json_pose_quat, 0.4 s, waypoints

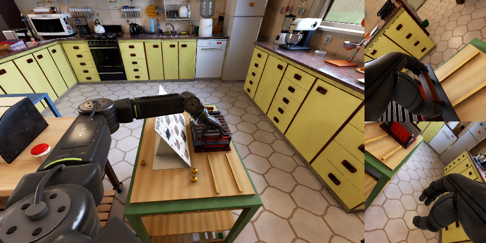R 432 -260 214, 9 6 -99, 81 57 11, 28, tips 12 19 104, 20 59 105, 5 60 105, -9 34 55, -18 32 50. L 570 219 205, 1 -4 -100, -65 76 -3, 59, tips 12 -2 104, 20 -74 105, 5 -75 105, -9 -36 47, -18 -35 43. Base. Head 36 38. Camera 123 51 656, 63 46 -62, 59 -81 0
{"right": {"position": [0.432, -0.260, 0.214], "rotation": [0.025, 0.461, 0.886, 0.047], "gripper": 0.028, "thumb": [0.012, 0.019, 0.104], "index": [0.020, 0.059, 0.105], "middle": [0.005, 0.060, 0.105], "ring": [-0.009, 0.034, 0.055], "little": [-0.018, 0.032, 0.050]}, "left": {"position": [0.570, 0.219, 0.205], "rotation": [0.004, 0.343, -0.939, 0.019], "gripper": 0.059, "thumb": [0.012, -0.002, 0.104], "index": [0.020, -0.074, 0.105], "middle": [0.005, -0.075, 0.105], "ring": [-0.009, -0.036, 0.047], "little": [-0.018, -0.035, 0.043]}, "base": [0.000, 0.000, 0.000], "head": [0.630, 0.667]}

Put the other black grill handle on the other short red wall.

{"right": {"rotation": [0.025, 0.460, 0.887, 0.048], "little": [-0.018, 0.033, 0.049]}, "left": {"position": [0.668, 0.228, 0.190], "rotation": [-0.005, 0.343, -0.939, 0.016], "gripper": 0.045, "thumb": [0.012, -0.016, 0.104], "index": [0.020, -0.067, 0.105], "middle": [0.005, -0.069, 0.105], "little": [-0.018, -0.034, 0.044]}, "base": [0.000, 0.000, -0.001], "head": [0.627, 0.668]}
